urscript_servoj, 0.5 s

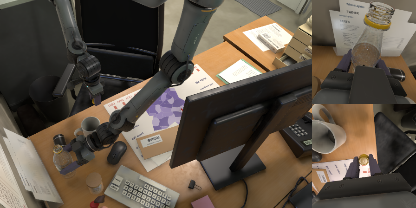R joints -13 29 -52 103 -21 -71 -81, 159 -110 838, 0 0 -100, -38 -92 0, 30. L joints 1 -3 -28 50 -3 13 -5, 464 -25 827, 78 -48 -41, -53 -85 0, 66. Torso joints 651. Base. Camera 676 448 1765, -55 -27 -79, -52 85 7
servoj([-0.2270, 0.5119, -0.9037, 1.7989, -0.3633, -1.2381, -1.4081]) # right
rq_move(173) # right
servoj([0.0125, -0.0558, -0.4857, 0.8812, -0.0448, 0.2274, -0.0790]) # left
rq_move(76) # left
set_torso([0.651])
set_base([0.000, 0.000, 0.0000])

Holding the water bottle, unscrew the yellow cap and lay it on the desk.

servoj([-0.0977, 0.4421, -1.0652, 1.4560, -0.2261, -1.0092, -1.4410]) # right
rq_move(255) # right
servoj([0.0143, -0.0571, -0.4859, 0.8777, -0.0454, 0.2302, -0.0788]) # left
rq_move(102) # left
set_base([0.000, 0.000, -0.0001])
